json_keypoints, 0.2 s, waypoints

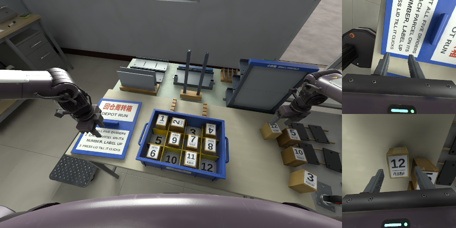R 508 -569 907, 0 0 -100, 0 -100 0, 67. L 432 323 963, 0 0 -100, 100 0 0, 40. Base. Head 0 54. Camera 128 -1 1513, 58 0 -81, 0 -100 0
{"right": {"points": [507.8, -569.4, 1026.7, 507.9, -526.1, 906.7, 507.6, -612.6, 906.7]}, "left": {"points": [432.2, 322.8, 1083.4, 461.9, 322.7, 963.4, 402.3, 323.0, 963.4]}, "base": [0.0, 0.0, 0.000], "head": [-0.001, 0.943]}

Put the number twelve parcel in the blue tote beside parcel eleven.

{"right": {"points": [518.8, -568.0, 1006.2, 518.7, -522.6, 886.1, 518.5, -614.1, 886.4]}, "left": {"points": [432.9, 323.2, 1082.9, 462.7, 323.0, 962.9, 403.0, 323.2, 963.0]}}
